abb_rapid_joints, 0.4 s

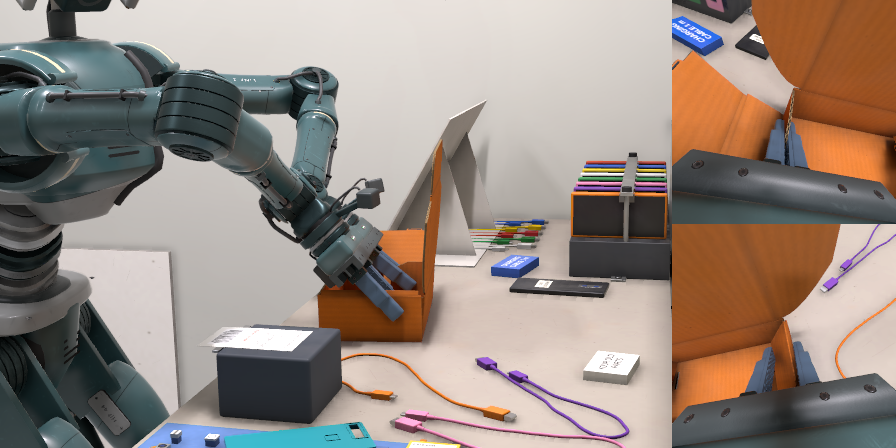R joints 95 28 -119 113 -143 69 -75, 512 -95 47, 67 -1 -74, -1 -100 1, 27. L joints 89 31 -120 115 -159 71 -70, 511 106 30, 77 -1 -64, -1 -100 0, 2. Torso joints 364. Base. Camera 660 -1480 432, -16 97 -19, 99 15 -3
T_ROB_R: MoveAbsJ [95.0,27.9,-118.7,113.0,-142.5,69.0,-75.1], vmax, fine, tool0;
T_ROB_R: g_MoveTo 27.0;
T_ROB_L: MoveAbsJ [88.7,30.9,-119.6,115.1,-158.9,71.4,-70.2], vmax, fine, tool0;
T_ROB_L: g_MoveTo 2.3;
Set_torso [363.5];
Set_base [0.0,0.0,0.0];

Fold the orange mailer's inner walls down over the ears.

T_ROB_R: MoveAbsJ [94.0,28.7,-119.5,112.8,-144.6,68.4,-74.5], vmax, fine, tool0;
T_ROB_R: g_MoveTo 0.2;
T_ROB_L: MoveAbsJ [87.0,30.3,-120.6,114.9,-163.3,72.8,-68.0], vmax, fine, tool0;
T_ROB_L: g_MoveTo 0.0;
Set_torso [362.6];
Set_base [0.0,0.1,0.0];
